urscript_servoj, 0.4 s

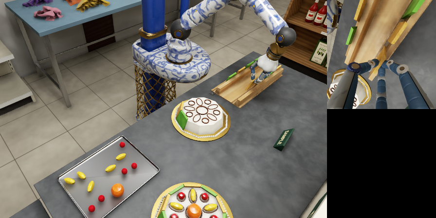R joints -31 40 -40 82 24 81 -12, 523 52 954, -24 0 -97, 97 0 -24, 4, tips 0 -15 147, 6 4 147, -7 4 146. Torso joints 494. Base. Camera 931 -932 1675, -53 49 -69, 68 74 1
servoj([-0.5460, 0.7045, -0.7045, 1.4318, 0.4180, 1.4166, -0.2108])
rq_move(247)
set_thumb([0.000, -0.015, 0.147])
set_index([0.006, 0.004, 0.147])
set_middle([-0.007, 0.004, 0.146])
set_torso([0.494])
set_base([0.000, 0.000, 0.0000])

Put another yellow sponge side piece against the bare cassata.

servoj([-0.4426, 0.5916, -0.7143, 1.4692, 0.2658, 1.3959, -0.6641])
rq_move(255)
set_thumb([0.000, -0.009, 0.144])
set_index([-0.001, -0.001, 0.143])
set_middle([-0.001, 0.001, 0.143])
set_torso([0.495])
